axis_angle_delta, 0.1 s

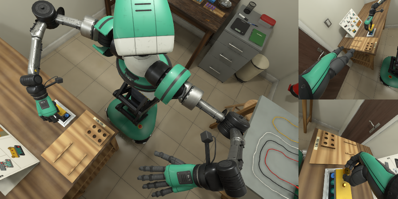R 478 -178 956, 0 1 -100, 46 89 1, 21, tips 15 29 124, 22 65 126, 3 65 125, -12 58 122, -28 60 109. L 342 387 1223, -17 -9 -98, -79 61 8, 49, tips 69 -87 87, 34 -146 93, 6 -157 98, -23 -147 95, -49 -123 82. Base. Camera 439 268 1798, -39 -15 -91, -62 77 14

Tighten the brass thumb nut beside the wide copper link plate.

right position: 0.0 -0.1 0.3; rotation: 0.00 0.00 1.00 16.5; gripper: 3.0; thumb: 0.0 -0.5 0.0; index: 0.0 0.5 -0.1; middle: 0.1 0.3 0.0; ring: 0.0 0.9 0.0; little: 0.0 1.0 0.0
left position: 0.0 0.0 0.0; gripper: 4.9; thumb: 0.0 -0.1 0.0; middle: -0.1 0.0 0.0; ring: 0.0 -0.1 -0.2; little: 0.1 -0.1 0.1
base: 0.0 0.0 0.0
